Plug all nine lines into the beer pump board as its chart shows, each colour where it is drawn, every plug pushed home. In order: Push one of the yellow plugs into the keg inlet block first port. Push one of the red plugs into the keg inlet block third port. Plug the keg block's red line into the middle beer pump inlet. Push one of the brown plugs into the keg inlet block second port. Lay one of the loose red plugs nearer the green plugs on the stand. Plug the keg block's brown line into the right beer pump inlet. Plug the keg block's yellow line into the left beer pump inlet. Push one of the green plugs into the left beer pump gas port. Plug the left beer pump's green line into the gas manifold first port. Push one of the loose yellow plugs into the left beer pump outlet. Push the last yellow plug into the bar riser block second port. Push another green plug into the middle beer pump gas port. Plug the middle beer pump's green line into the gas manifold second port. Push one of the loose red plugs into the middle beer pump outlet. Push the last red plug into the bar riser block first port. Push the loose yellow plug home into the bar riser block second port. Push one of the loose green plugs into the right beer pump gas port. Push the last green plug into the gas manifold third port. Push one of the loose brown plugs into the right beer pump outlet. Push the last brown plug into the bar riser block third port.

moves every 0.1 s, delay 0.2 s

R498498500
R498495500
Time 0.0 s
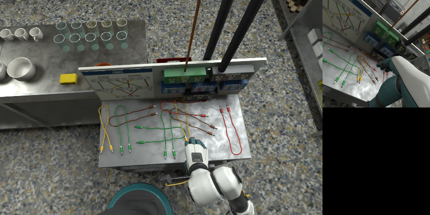C569 R523692271500600500503500600096t515488623i521606624m504606625r487607622l472604602e567699215

R498490500e503489495
R498484500e503483494
R498483500e504481493
R498490500e503488494
hold
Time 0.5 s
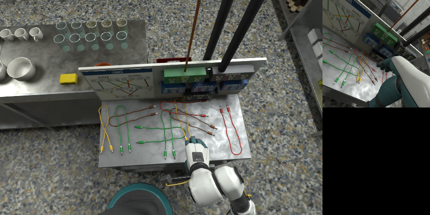C569 R523688271500600500503500600096t515488623i521606624m504606625r487607622l472604602e567695215

hold
hold
hold
hold
hold
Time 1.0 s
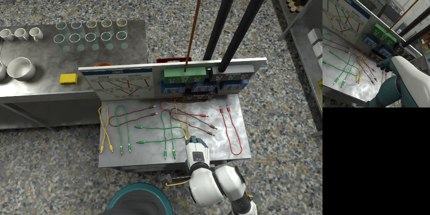C569 R523687271500600500503500600096t515488623i521606624m504606625r487607622l472604602e567694215

Ri498500500m500487500r500495501
Ri496500500m500461491r500472499l501485506
Ri495500500m501444468r501440477l505454502
Rm502456454r502443452l507438477
Ri498500500m502480462r506470449l506455454
Rm501495481r502494471l504484459
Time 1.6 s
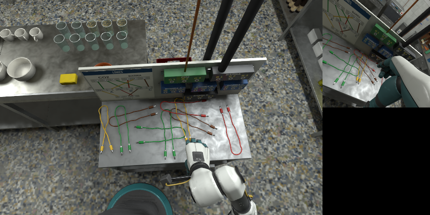C569 R523687271500600500503500600077t515488623i517605624m505554603r485556609l472568608e567694215

Rr500500490
Rr500500497l501500495
Rm500500499l501501498
R497499500
R496499499500499501500
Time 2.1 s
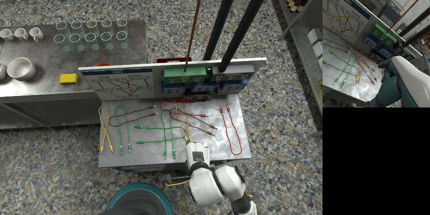C569 R523687271500600500503500600072t515488623i515606624m506543575r490540567l479538561e567694215

R493500499499498503500
R491500498499498504500
R488501498498497505500
R486502497498496507500
R484502496497496509500
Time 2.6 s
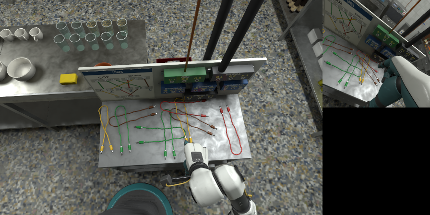C569 R520688270495600498500502600072t515488623i515606624m506543574r490540566l479539560e567695215

R482502495497496510500
R479501494496495511500
R477501493495494513500
R476500492494494515500
R474499490494494517500
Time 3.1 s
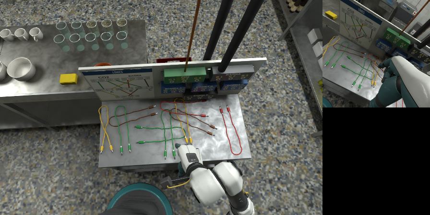C569 R511689267478597491491507599072t515488623i515606624m506543574r490540566l479539560e566698214

R474496489493494519500
R473494488492494520500
R473491487490495522500
R473488486489495523500
R476484486488495525500
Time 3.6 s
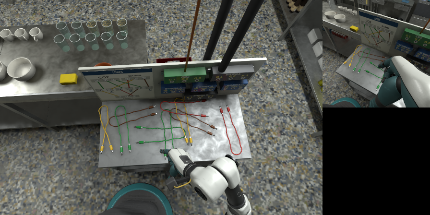C569 R498688261451584476478515597072t515488623i515606624m506543574r490540566l479539560e565702212

R478480486486496527500
R481476487484497528500
R484472489483497529500
R488469491481497531500
R494466495479498532500
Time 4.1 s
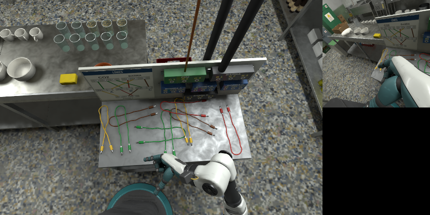C569 R488677254423547456464524590072t515488623i515606624m506543574r490540566l479539560e563707209

R501464499476499532500
R508463505474499533500
R515463510473499535500
R523466517471500535500
R531470523469500535500
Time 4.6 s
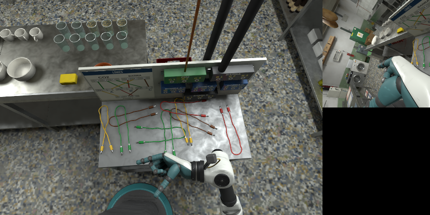C569 R491655255417474450444533576072t515488623i515606624m506543574r490540566l479539560e561714205

R538476529467500536500
R545483536466500537500
R551493541465499537500
R556505545463499538500
R560519548462499538500
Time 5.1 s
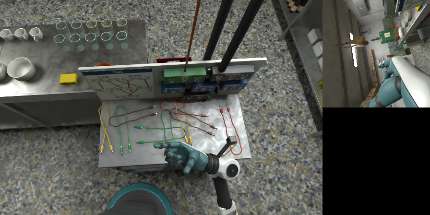C569 R511645270448418478425532558072t515488623i515606624m506543574r490540566l479539560e559719197

R561533549462499539500
R562547548462498539500
R560562546461497540500
R557576541461497540500
R551588533461497541500
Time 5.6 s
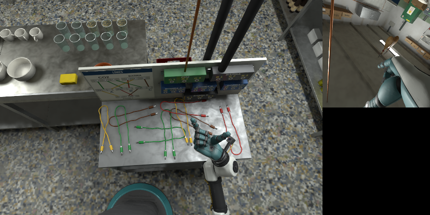C569 R543662295507408538409510541072t515488623i515606624m506543574r490540566l479539560e556725188

R545599525461498542500
R536607515462498542500
R526602509465496542500
R514570511471493540500
R505535516477490539500
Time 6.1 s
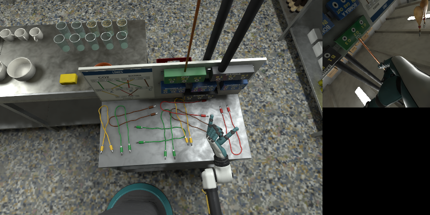C569 R567716308550477584415468542072t515488623i515606624m506543574r490540566l479539560e552729178

R499512519481489538500
R497508518482490538500
R495505515482491537500
R493504511482492537500
R492502508482493536500
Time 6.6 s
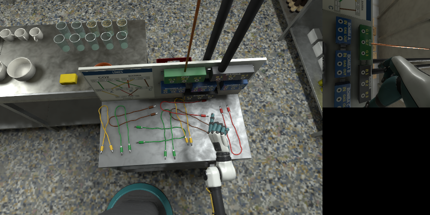C569 R566726316534528590436437544072t515488623i515606624m506543574r490540566l479539560e556725183

R493508504480495529500
R498522498477497514500
R503533492475497502500
R504536487475496497500
R504533483476494497500
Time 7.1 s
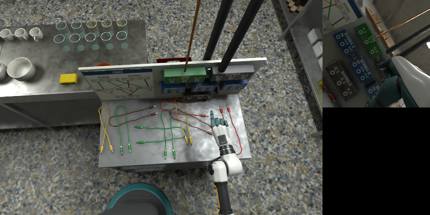C569 R564736317511567574457436564072t515488623i515606624m506543574r490540566l479539560e559721187

R504531480477494497500
R503527478478494497500
R502524477479494498500
R502520475479493499500
R502517475480493499500
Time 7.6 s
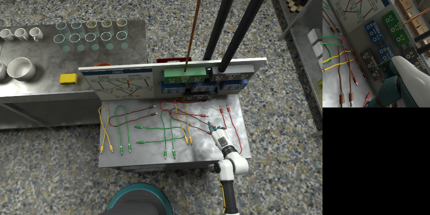C569 R566753306510589545448466578072t515488623i515606624m506543574r490540566l479539560e562718188

R502515474481493499500
R501512474483493499500
R501509475484493500500
R501507475485494500500
R501505476486494500500
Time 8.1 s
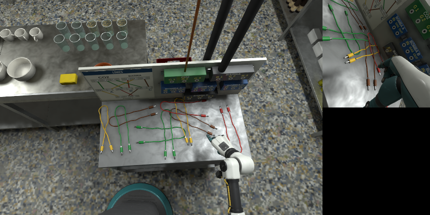C569 R567761293507598517438491578072t515488623i515606624m506543574r490540566l479539560e564714189

R501503477487494501500
R501502479489494501500
R500501481490495501500
R500500482490495500500
R500499484491496501500
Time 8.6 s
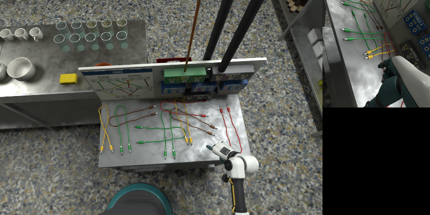C569 R568763281505600497431506572072t515488623i515606624m506543574r490540566l479539560e566712190

R500498486493496501500
R501498488494497501500
R500498490495497500500
R500498492496498500500
R499497494497498500500
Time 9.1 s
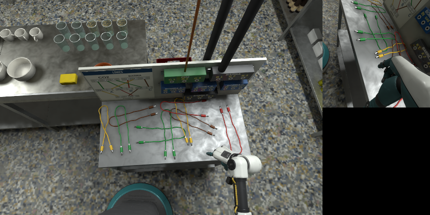C569 R569763274505599486427513567072t515488623i515606624m506543574r490540566l479539560e567711190

hold
hold
R499499499
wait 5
R498497500
hold
R498497499
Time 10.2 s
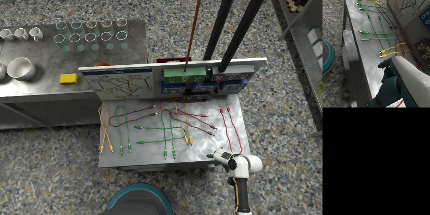C569 R569763273505598483425515565072t515488623i515606624m506543574r490540566l479539560e567710190

hold
hold
hold
hold
B499498504
B497494509
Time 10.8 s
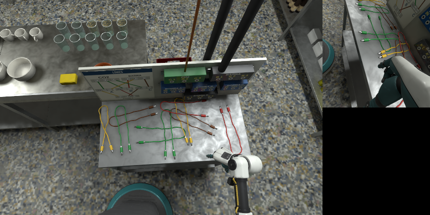C569 R569763273505598483425515565072t515488623i515606624m506543574r490540566l479539560e567710190

B495491514
B493488518
B491484523
B489481528
B488478532
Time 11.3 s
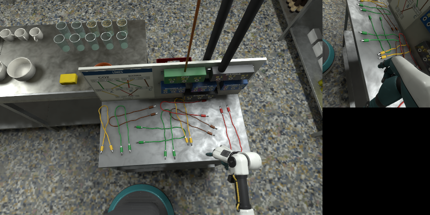C569 R569763277506598484421515560072t515488623i515606624m506543574r490540566l479539560e571710194

B487475536
B486473540
B484470544
B483468547
B483467550
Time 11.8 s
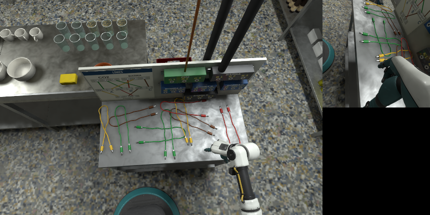C569 R568763284508598484414515549072t515488623i515606624m506543574r490540566l479539560e582710203

B482465552
B481463555
B480462555
B480461557
B480461557
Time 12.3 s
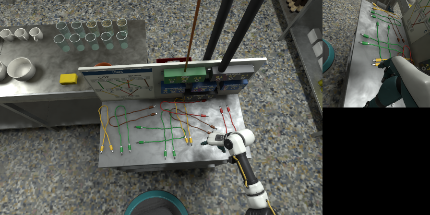C569 R564763295511598486406515532072t515488623i515606624m506543574r490540566l479539560e594710218

B480461558
B480460558
B481462557
B480462557
B481464553
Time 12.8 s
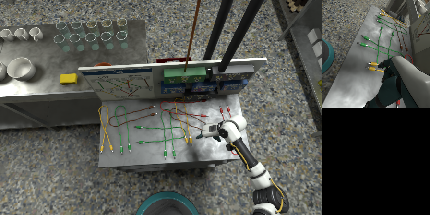C569 R558762306514598489402515511072t515488623i515606624m506543574r490540566l479539560e603710237

B481464552
B483466550
B484469546
B484470544
B485473540
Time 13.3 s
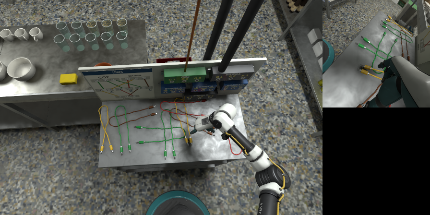C569 R551763315515598492401515493072t515488623i515606624m506543574r490540566l479539560e608710255

B487476536
B489479532
B490482527
B492485522
B493488518
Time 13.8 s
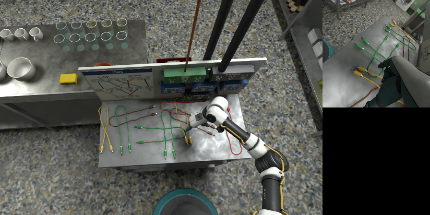C569 R545763320516598494403515480072t515488623i515606624m506543574r490540566l479539560e609710268

B495491513
B497494508
hold
hold
hold
